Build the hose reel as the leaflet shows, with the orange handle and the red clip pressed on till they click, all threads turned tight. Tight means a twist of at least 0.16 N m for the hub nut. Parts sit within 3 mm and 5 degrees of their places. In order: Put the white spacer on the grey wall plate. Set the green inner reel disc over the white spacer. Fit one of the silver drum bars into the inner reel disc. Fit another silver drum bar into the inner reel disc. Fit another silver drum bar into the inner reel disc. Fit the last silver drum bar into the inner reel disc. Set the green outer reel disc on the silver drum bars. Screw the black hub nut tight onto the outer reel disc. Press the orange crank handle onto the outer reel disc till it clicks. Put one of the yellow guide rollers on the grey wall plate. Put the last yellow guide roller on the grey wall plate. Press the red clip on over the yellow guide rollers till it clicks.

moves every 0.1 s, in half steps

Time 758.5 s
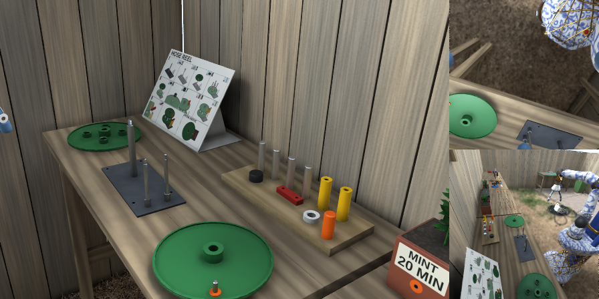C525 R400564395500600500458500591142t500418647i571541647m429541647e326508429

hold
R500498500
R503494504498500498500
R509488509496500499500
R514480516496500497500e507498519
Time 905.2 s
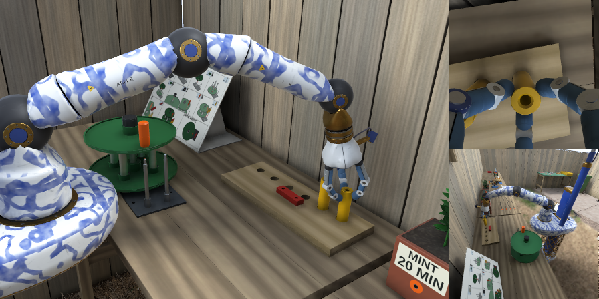C525 R576627467523597506493508401025t500480647i519511647m483510647e484541454

R500496500t500512495i487493493m515491492
R500482500
R496464501t500511495
R478452501498494500500
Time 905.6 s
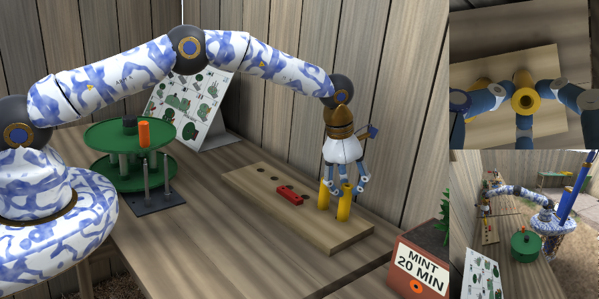C525 R576623467523597506493508401023t500481647i518511646m484509647e483539454

R458446502498488500500
R432448503498480502500
R412454506497474504500t500512494i487492492m515490491
R400458507497472504500t500513494i485490492m517489490
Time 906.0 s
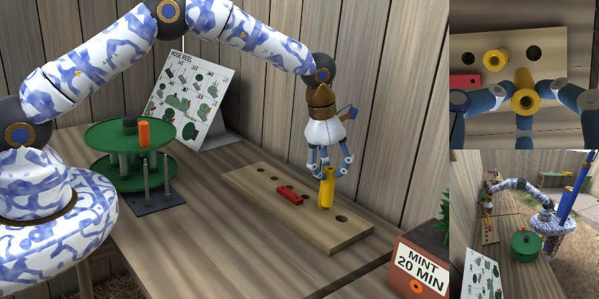C525 R562612468522597508507506400022t500482646i518511646m484509647e473521454

R398464508497472504500t500515493i483489491m519488489
R398468510497470504500i484490491
R399470512497468506500
R399470512497466506500
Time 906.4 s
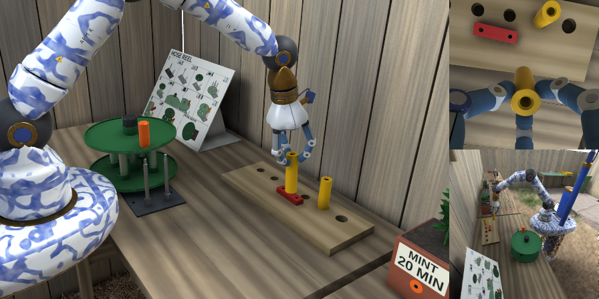C525 R540604471518598510529505404022t500482646i518510646m485509647e457505451

R399470512497466504500
R397472516497466504500
R397474518499466504500
R400474520499464504500
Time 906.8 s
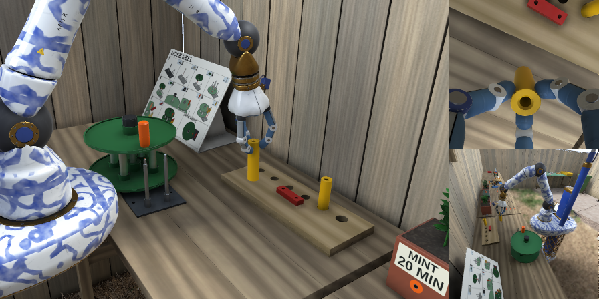C525 R517598474514598513553504415022t500482646i518510646m485509647e441494445

R402474521499462504500
R404476523499462504500
R408478524501464504500
R411478526501464504500
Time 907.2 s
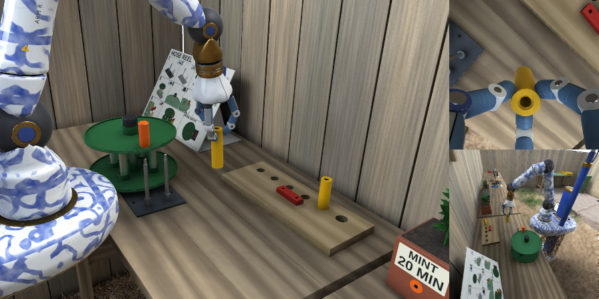C525 R495593479508598515574504433022t500482646i518510646m485509647e427489439

R415480528501464504500
R417482529503462504500
R421484531502464502500
R428486532502466502500
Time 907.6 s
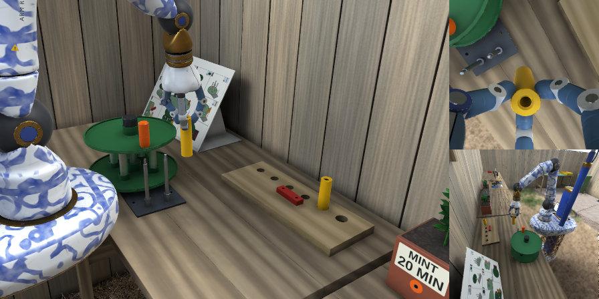C525 R477589486503598518590505457022t500482646i518510646m485509647e417486433

R437490529502468502500
R453500523502474502500
R470504516502484502500t500512494i486491493m516490491
R485504510502492502500t500511495i488492494m514491492
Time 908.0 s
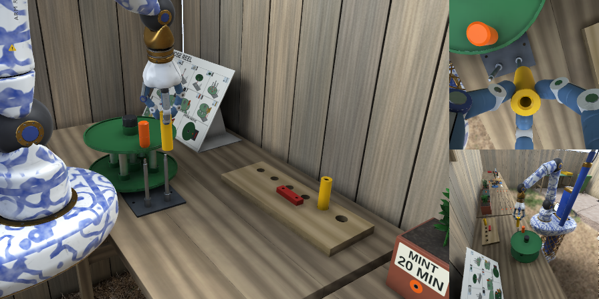C525 R466588491499598520597506475022t500482646i518510646m485509647e414486431

Rt500510495i489493495m513491493
hold
hold
R500510500496500503500
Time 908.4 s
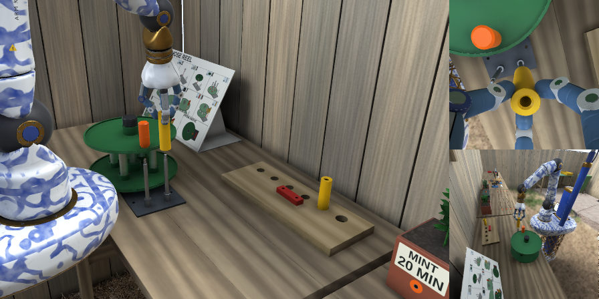C525 R465588491498598520597507476022t500481646i518510646m484509647e414486431

R500522498494500503500
R500530500
R500534500
R500544500
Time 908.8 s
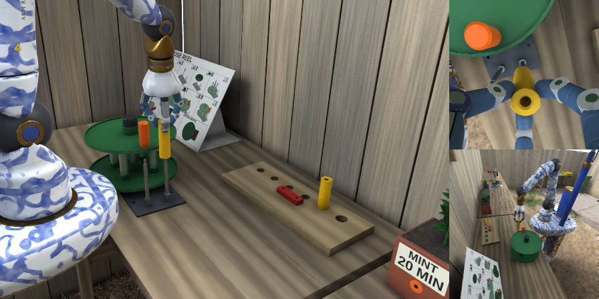C525 R465595491497598518597507476022t500481646i518510646m484509647e417487435

R500558500
R500568500t500511495i488493494
R500574498t500513494i486492492m515489491
R500570500t500514493i484491491m517488489
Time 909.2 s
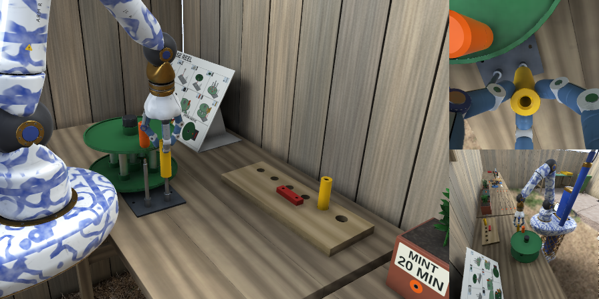C525 R465608491497598517597507476022t500481646i518510646m484509647e425489442

R500562500t500515493i484490491m518488489
R500546498
R500528498
R500512500t500513494i487492493m516490491
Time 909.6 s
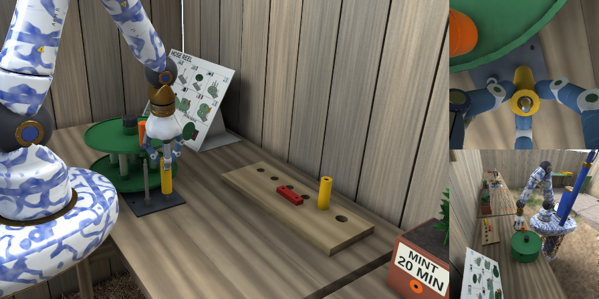C525 R465621491497598517597507476022t500481646i517510645m484508646e432492448

Rt500511495i490493495m513492493
hold
hold
Rt500505498i494496498m506495497
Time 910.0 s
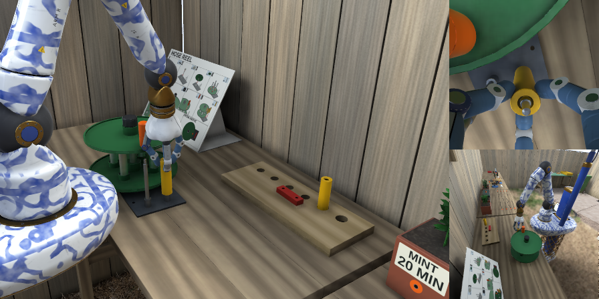C525 R465621491497598518597507475022t500481646i518510646m484509647e433492448

Rt500500501i499500500m500499500
R500498500t500499500i500501500m499500500
Rt500499500i501501500m499501500
Rt500498499i502501499m499501499
Rt500498499i502501499m498501499
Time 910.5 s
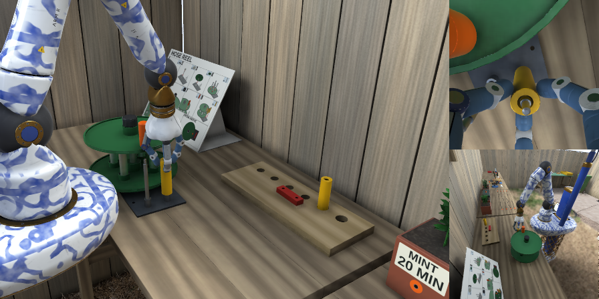C525 R465621491497598518597507475027t500479647i520512646m482510647e433492448

Rt500492500i507504500m492505500
hold
Ri504502501
hold
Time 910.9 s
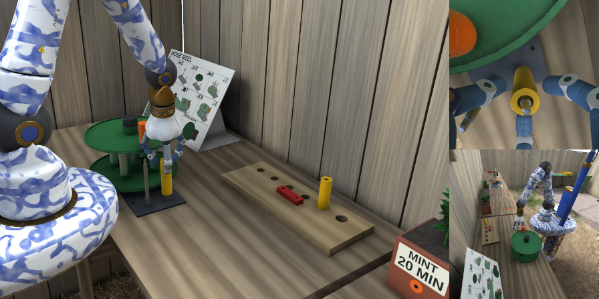C525 R465621491497598518597507475042t500471647i525515646m475514647e433492448

hold
hold
R500482500
R504464497500498500500
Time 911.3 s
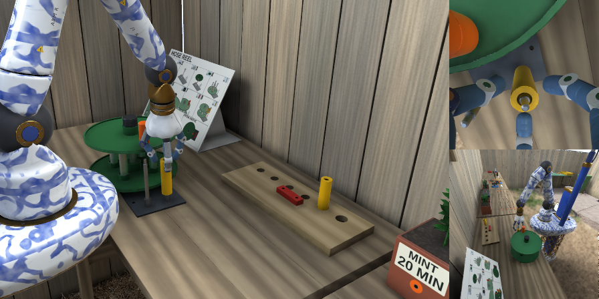C525 R465618491497598518597507476043t500471647i526515646m474515647e431491447

R519452489499490496500
R540448483497480492500t500498500i501501500m499501500
R560458478497474490500
R572472478497470490500
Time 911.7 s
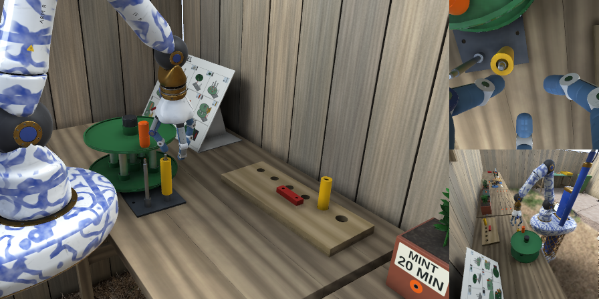C525 R473609488500599517599502489045t500469647i526515646m474515647e428489442

R580480479495468491500
R582486479494466489500
R586490480494466489500
R589492484495468491500
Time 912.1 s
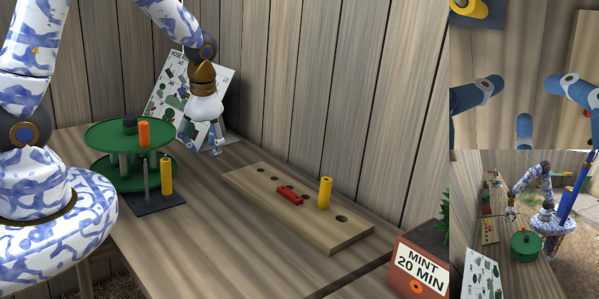C525 R492605483503599514599495515046t500469647i527516646m473516647e435491443

R593496486494468489500
R597498487494468489500
R598500491494468489500
R600502493495468491500
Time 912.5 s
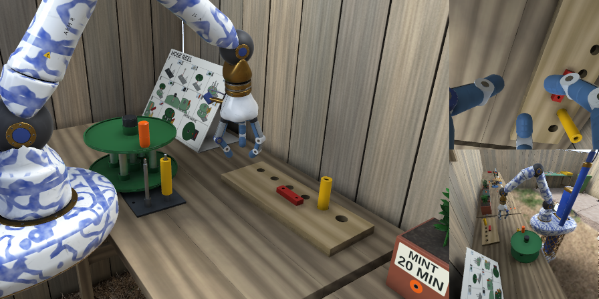C525 R516605480508599511590489542046t500469647i527516646m473516647e447497445

R602504494493470491500
R602506496493470491500
R601508501495470491500
R601510501495472491500
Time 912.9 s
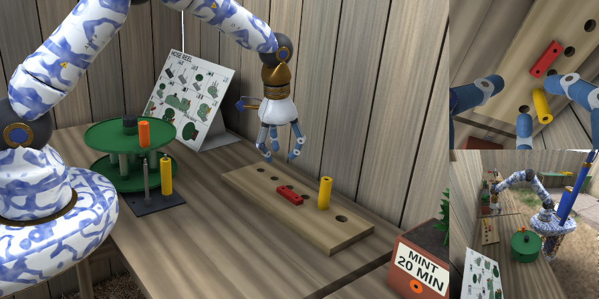C525 R539607479511599508577487563046t500469647i527516646m473516647e461507448

R601514501495474491500
R600518505495474491500
R594522506495476491500
R584528507495480493500
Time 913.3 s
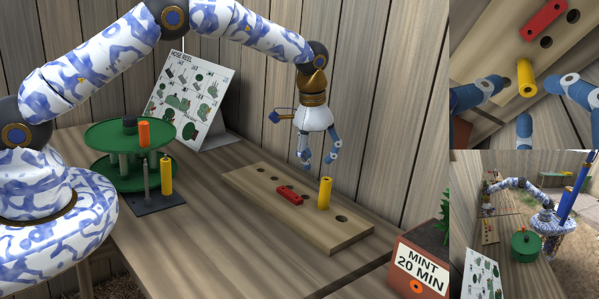C525 R558610479514599506564486575046t500469647i527516646m473516647e476523449

R559532506495486495500
R535530505497492496500
R515516504499496496500
R504506501
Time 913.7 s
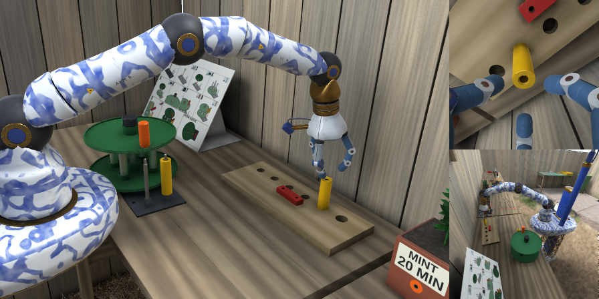C525 R567616480516599505558487581046t500469647i527516646m473516647e482535451

R500500500
hold
hold
hold
R500514502502500500500
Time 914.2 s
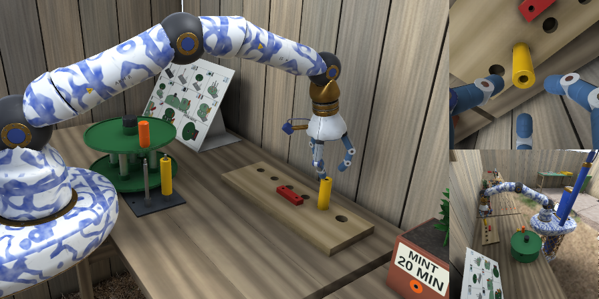C525 R567617480516599505558486581046t500469647i527516646m473516647e482534451

R503528504502500502500
R502534502502500502500
R500534502t500503500i498499500m503498500
R498530500t500505500i496497500m505497500
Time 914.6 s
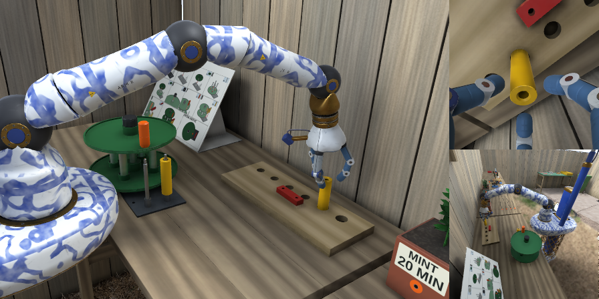C525 R567624480516599506558486580043t500471647i526515646m475515647e484538451

R500522500t500505500m505497500
R500512500t500505500i496498500m505497500
Rt500505500i496498500m505497500
Rt500505500i496498500m505497500
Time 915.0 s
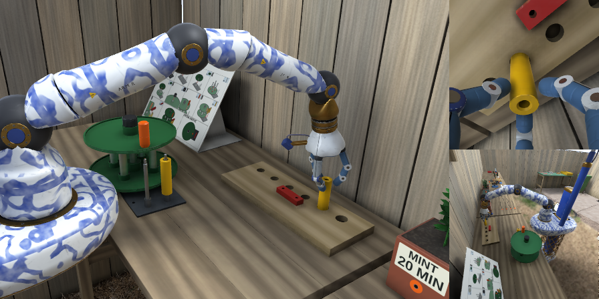C525 R567626480516599506558486580031t500477647i521512646m481512647e484539451

Rt500505500i496498500m505497499
Rt500505500i496498500m505497499
Rt500503500i496498500m502498500
Rt500503498i497498498m504497498
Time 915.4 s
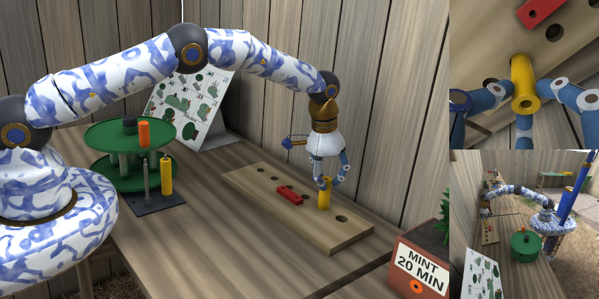C525 R567626480516599506558486580025t500480647i518511647m483510647e484539451

Rt500509496i490493495m512493494
R500496500t500514493i484490491m518490489
R500480500t500511495i487493493m514492492
R496462501m512492493
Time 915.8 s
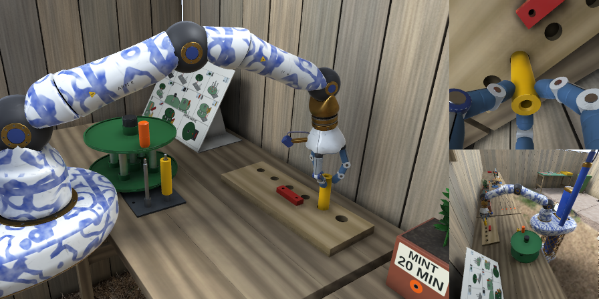C525 R567624480516599506558486580022t500481646i518510646m485510646e484538451

R480448501500504500500i487493494
R458442502500510502500
R432442501500516502500t500511495i487493493m513492493
R411448502500522502500
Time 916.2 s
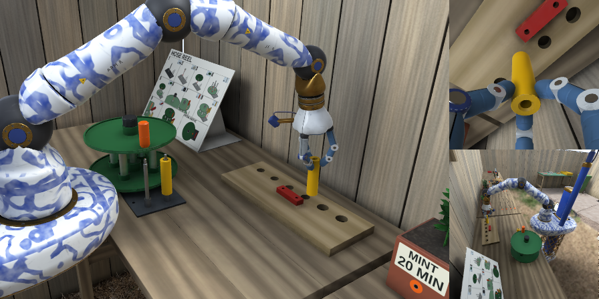C525 R556612480516599505565486575022t500481646i518510646m485509646e476524451

R400454503501524504500t500512494i485491492m515491491
R396460504501526504500t500514493i483490491m517490490
R395464502499526504500t500515493m518489490
R395466502499526504500i482490490
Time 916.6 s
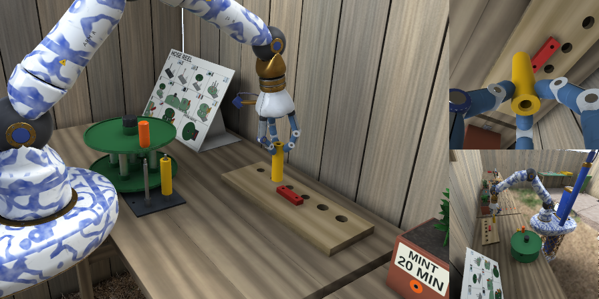C525 R536604481515599503577486562022t500482646i518510646m485509646e459506451

R395468502501526504500
R396470504501526504500
R394472504499526504500
R394472504499526504500
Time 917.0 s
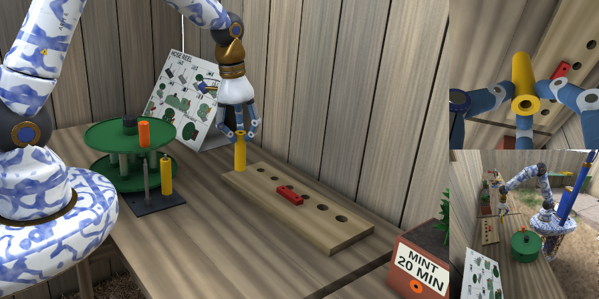C525 R510596482514599500589488544022t500482646i517510646m485509646e441495448

R393474502499528504500
R394476504499528504500
R394478504498526502500
R394478504500526502500
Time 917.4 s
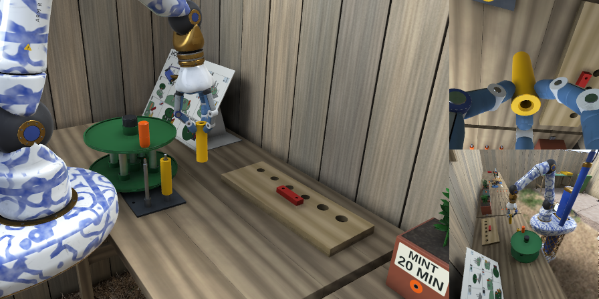C525 R486591483513599497596488525022t500482646i517510646m485509646e425488441

R394480504500526502500
R394482504498526502500
R396484504499526504500
R404490503498524502500
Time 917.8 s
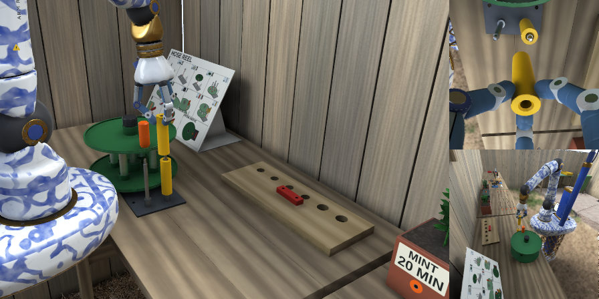C525 R465588484512599494599489508022t500482646i517510646m485509646e413486431

R428498504498520502500
R452504504500514502500
R476504501
Rt500510496i487494494m512492494
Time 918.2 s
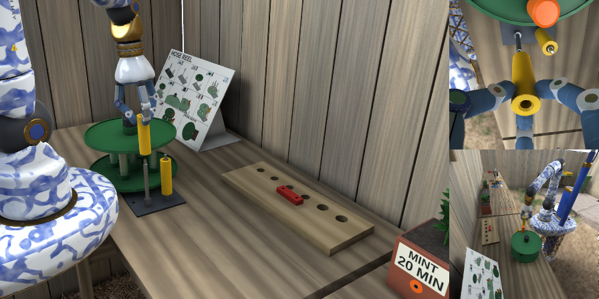C525 R453588484511599493599489497022t500482646i517510646m485509646e409486428

hold
R500500502
R500502502i488493494
R498512500500500502500
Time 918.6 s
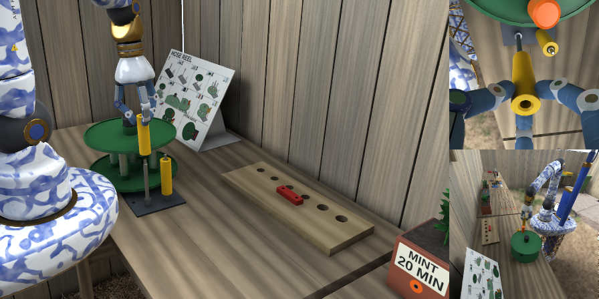C525 R453588484510599493599490497022t500481646i517510646m484509646e409486428

R498524500
R498530500
R500534500
R500546500
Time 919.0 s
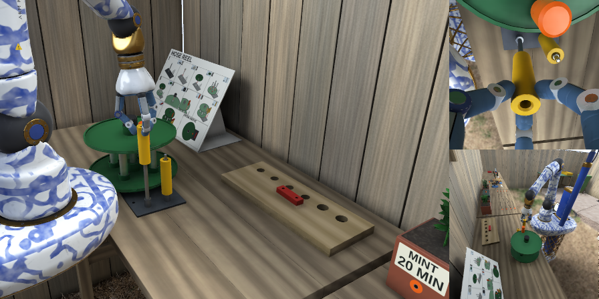C525 R453596484509599493599490497022t500481646i517510646m484509646e412486431

R500558500t500511495i487493494m514492493
R500568500t500513494i485492492m515491491
R500574500t500514493i483491491m517490490
R500570500t500515493i483490491m518489490
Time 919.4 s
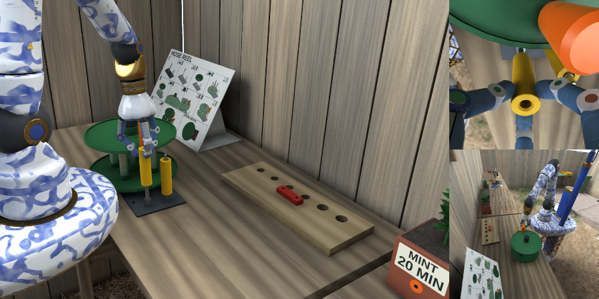C525 R453612484509599492599490497022t500482646i517510646m485509646e418487441

R500564500
R498546500
R498528500
R498512500
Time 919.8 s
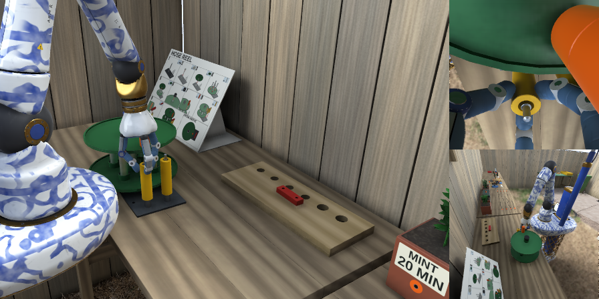C525 R453621484510599492599490497021t500482646i517511646m484509646e424490450

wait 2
Rt500511495i487492493m514491492
R500500500t500504499i495497498m505497498
Rt500499500i501500500m499500500
Rt500499500i501501500m499501500
Rt500498500i501501500m499501500
Rt500498500i502501500m499501500
Rt500494500i505502500m494503500
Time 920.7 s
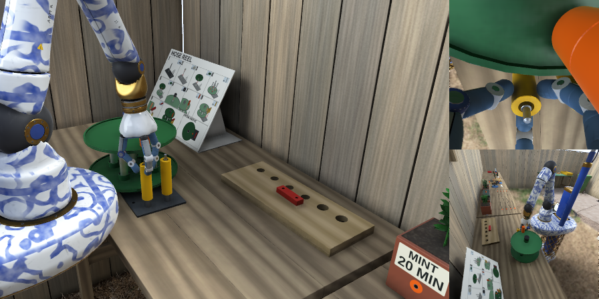C525 R453621484510599493599490497027t500480647i519512646m482511647e424490450

Rt500492500i508504501m492504500
Rt500493500i505502501
hold
hold
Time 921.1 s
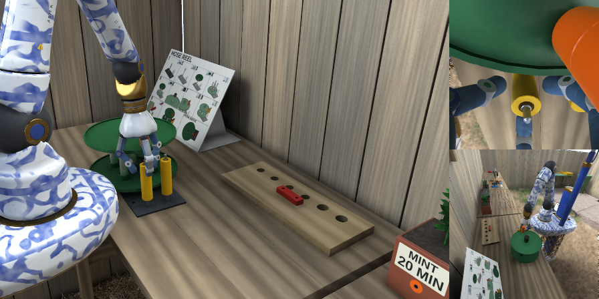C525 R453621484510599493599490497043t500471647i525515647m474515647e424490450

hold
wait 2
R500480500
R504460499
R522446501500496502500
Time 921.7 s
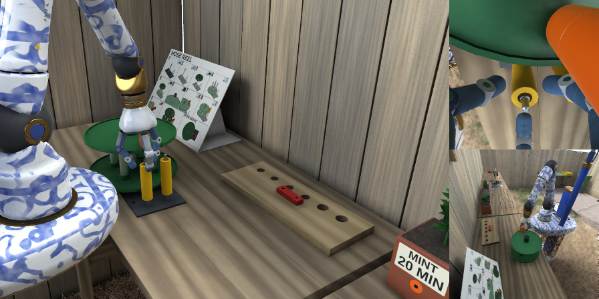C525 R453616484510599493599490497043t500471647i525515647m474515647e422489446

R545440504500492502500t500497500i502501500m498501500
R572456507498488502500t500494500i505503500m496503500
R594478508499484504500
R604498510501482504500
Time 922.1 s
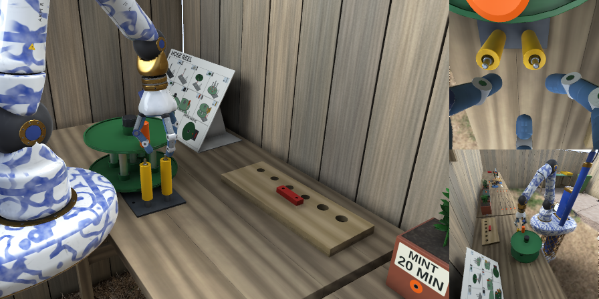C525 R468607485507600494600493506052t500466647i529517647m471517647e424489444

R604510508501482504500
R602516507500482502500
R602522509502482502500
R604526508502482502500
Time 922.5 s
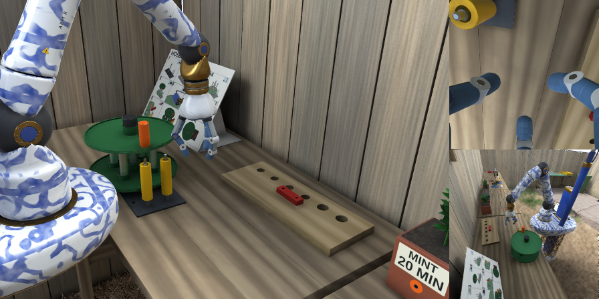C525 R488610487505600495598496518054t500465647i530518647m470518647e439495451

R602528509500482502500
R600532509502482502500
R598534509502482502500
R598536509502482502500
